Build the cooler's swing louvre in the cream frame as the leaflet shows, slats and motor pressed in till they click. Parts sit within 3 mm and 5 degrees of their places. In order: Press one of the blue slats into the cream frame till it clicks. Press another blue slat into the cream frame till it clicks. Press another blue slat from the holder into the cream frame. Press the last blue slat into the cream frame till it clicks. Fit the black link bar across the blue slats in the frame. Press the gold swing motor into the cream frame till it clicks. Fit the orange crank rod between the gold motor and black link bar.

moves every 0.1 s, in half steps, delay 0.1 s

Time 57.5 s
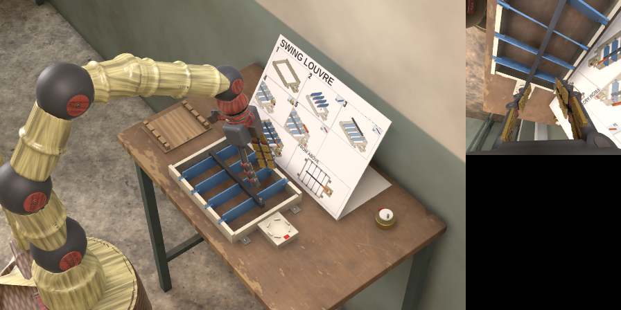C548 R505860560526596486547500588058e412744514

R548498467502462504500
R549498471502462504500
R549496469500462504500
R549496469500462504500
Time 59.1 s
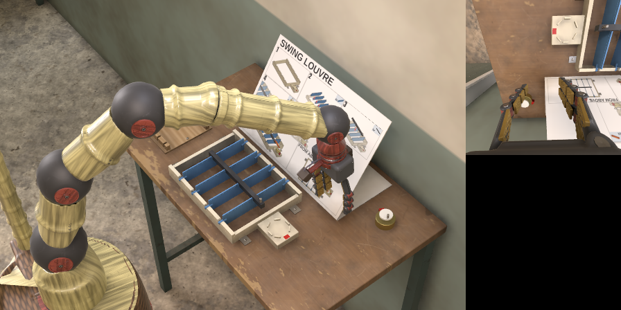C548 R551860536508599508437499578071e448755510

R552498481496462504500
R552498481494462503500
R554498485494464501500
R553500489494464501500
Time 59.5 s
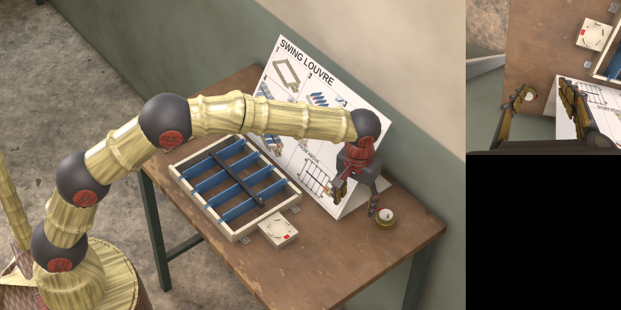C548 R561860533503600507420498560071e460763510

R555504493494462501500
R556510500494462501500
R553516513496466500500
R547524531496472500500
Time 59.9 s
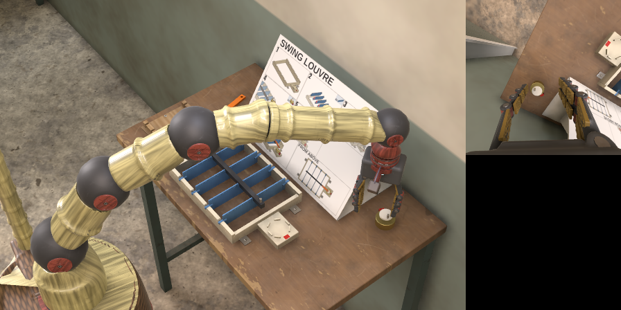C548 R575862531499600503406498533071e473775512

R532526537496482500500
R514522536
R504510522500498498500
hold
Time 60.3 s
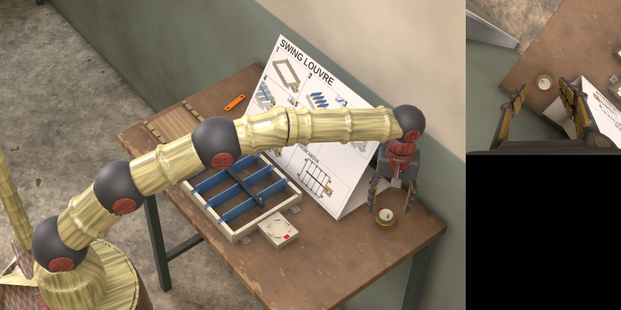C548 R583868537497600500402497519071e481786516

R496498502
hold
hold
hold
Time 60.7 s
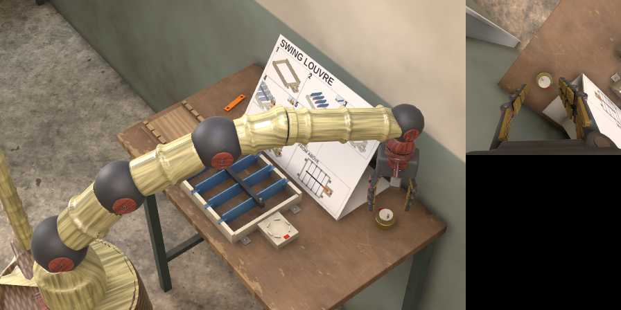C548 R583868538498600501402498519071e481786517

hold
R494496501
R494496503
hold
hold
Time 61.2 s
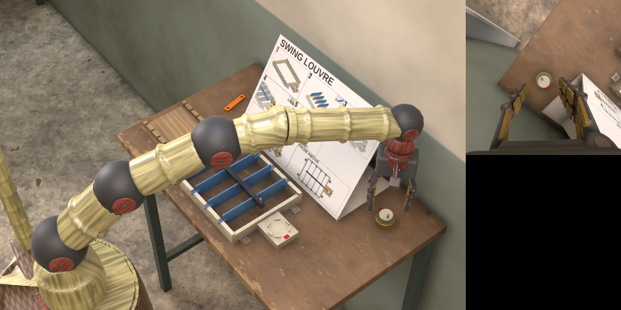C548 R583868539498600501402498519071e481786517

hold
R496520500498504500500
R494546499498508500500
R494558501
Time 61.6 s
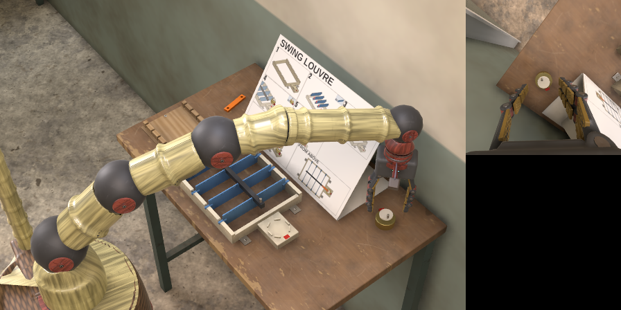C548 R583870539498600500402498520071e481786517

R498546502500502498470
R496532500
R496518500
R498506500
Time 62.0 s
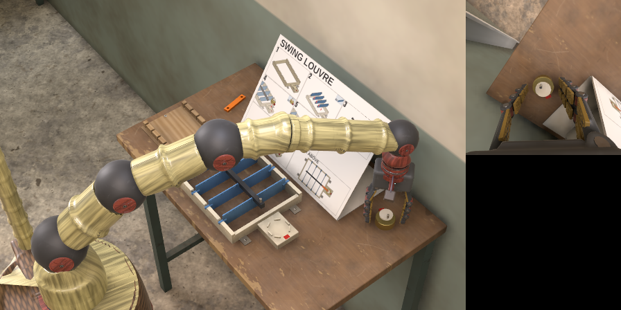C548 R582882539498600500403498522071e482788517

hold
hold
R496494502500500500476
hold
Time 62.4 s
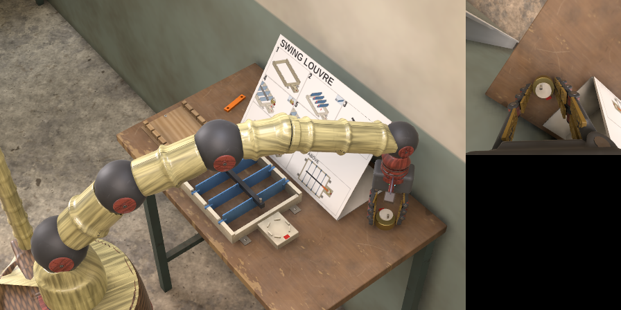C548 R583882539499600500403499522053e482789517

hold
R498496500
hold
hold
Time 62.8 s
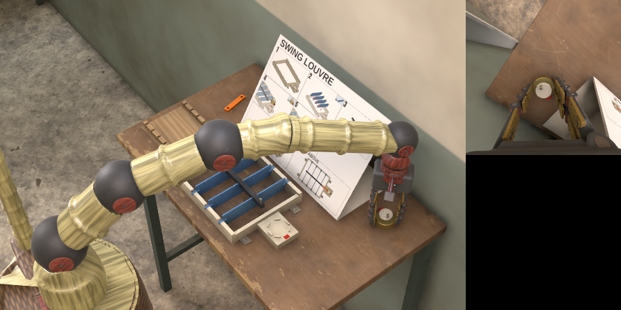C548 R583882539498600500403498522048e482789517

hold
hold
R496474500500502500500
R492456497500508500500
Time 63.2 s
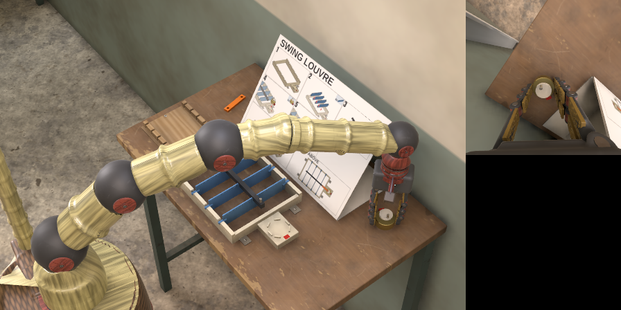C548 R583882539498600500403498522048e482789517

R481452490500520498500
R469466485500530500500
R466476482500536500500
R466486482500538500500
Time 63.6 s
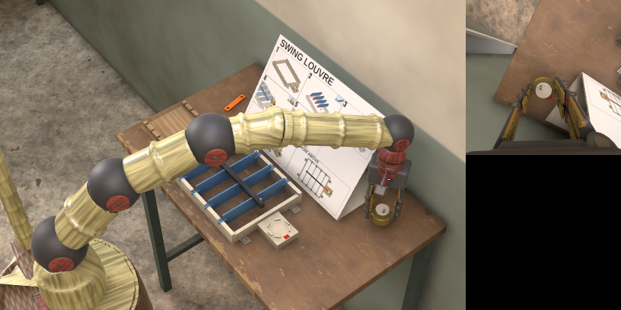C548 R579874537499600500408499538048e478783516

R466492482500538500500
R468490483500538500500
R468492483500538502500
R466492482500538502500
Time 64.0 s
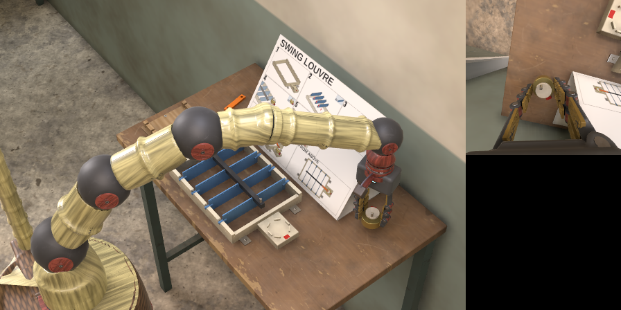C548 R573873533500600501420499560048e473776514

R466496482500538500500
R466492482500536500500
R465492484500536500500
R465494486500538500500
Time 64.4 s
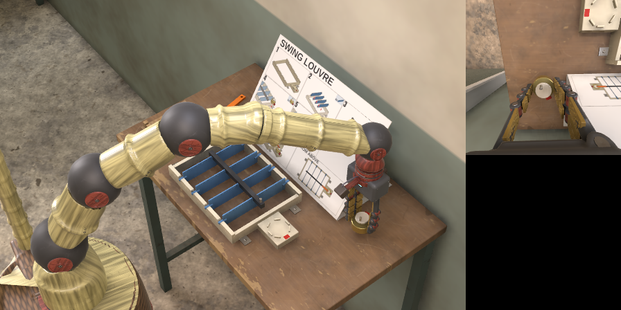C548 R566873530499600501440499580048e467770511

R467496489500538500500
R467494491500538500500
R465494490500538500500
R465494490500538500500
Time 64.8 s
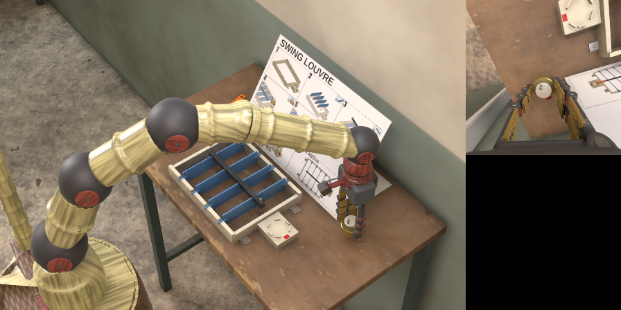C548 R559872527500600501465499594048e462765510

R465494492500538500500
R464494494500538500500
R466494497500536502500
R466494497500536502500
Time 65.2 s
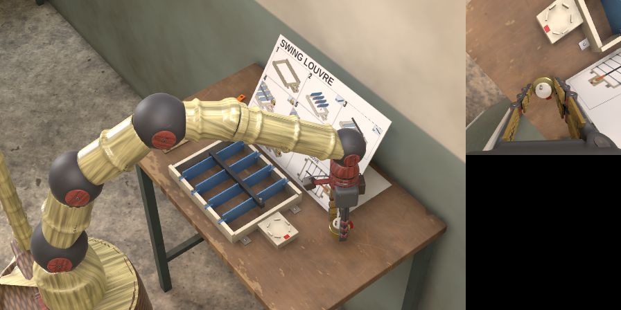C548 R551872525500600500496500600048e456761509

R466494499500538500500
R464494498500538500500
R464494500500538500500
R464494502500538500500
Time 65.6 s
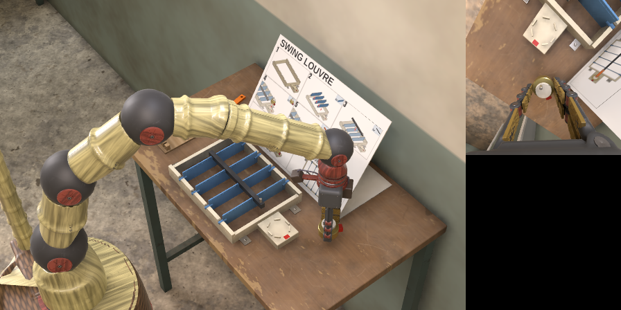C548 R544872525500600500524500597048e450758508

R463494504500538500500
R465494505500536500500
R465496505502536500500
R463494504502538500500
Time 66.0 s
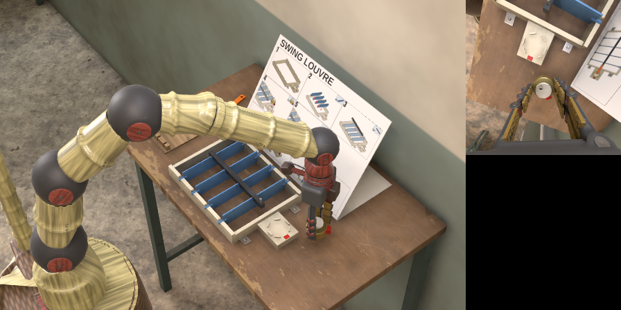C548 R537871526500600500550500587048e445755508

R463494506500538502500
R465494509500538502500
R465496511500538500500
R465494511500538500500
